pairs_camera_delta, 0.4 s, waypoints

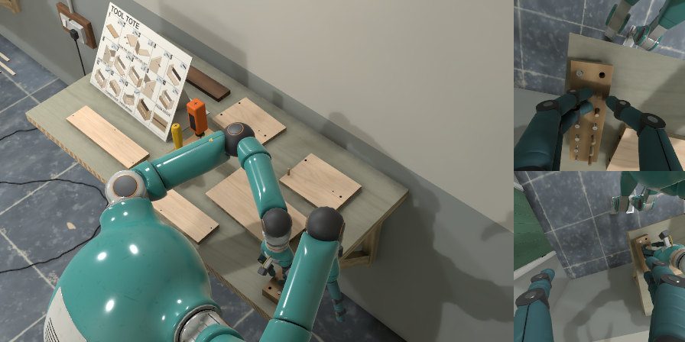R 136 256 1466, 3 65 76, -52 -64 57, 126, tips 0 -75 146, 12 74 147, -12 74 147. L 56 277 1816, 3 65 76, -82 -41 39, 17, tips 0 18 145, 12 -17 147, -12 -17 147. Base. Camera 1605, -3 -65 -76

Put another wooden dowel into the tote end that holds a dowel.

R: position x=+0 y=+0 z=+0 | L: position x=+1 y=+3 z=+4 grip=+1 thumb thumb_x=+0 thumb_y=+0 thumb_z=+0 index index_x=+0 index_y=+0 index_z=+0 middle middle_x=+0 middle_y=+0 middle_z=+0 | base forward=+0 left=+0 turn_left=+0.0
